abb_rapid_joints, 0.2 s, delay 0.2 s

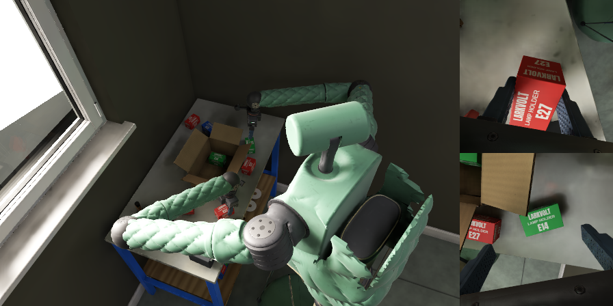R joints 43 63 -57 112 68 -79 1, 687 -376 171, 10 11 -99, 67 -74 -1, 110. L joints 71 29 -111 123 57 -85 -7, 489 35 80, 5 17 -98, -95 31 0, 49. Torso joints 907. Base. Camera -194 612 1597, 46 -43 -77, -74 -67 -7
T_ROB_R: MoveAbsJ [42.9,63.2,-57.3,111.8,68.2,-78.8,1.2], vmax, fine, tool0;
T_ROB_R: g_MoveTo 109.5;
T_ROB_L: MoveAbsJ [71.1,29.4,-111.1,122.9,57.1,-85.0,-6.7], vmax, fine, tool0;
T_ROB_L: g_MoveTo 48.8;
Set_torso [907.4];
Set_base [0.0,0.0,0.0];

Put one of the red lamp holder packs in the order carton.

T_ROB_R: MoveAbsJ [38.8,63.4,-59.9,108.3,65.2,-70.6,-4.3], vmax, fine, tool0;
T_ROB_L: MoveAbsJ [71.0,29.4,-111.1,122.8,57.0,-84.9,-6.7], vmax, fine, tool0;
T_ROB_L: g_MoveTo 45.0;
Set_torso [908.6];
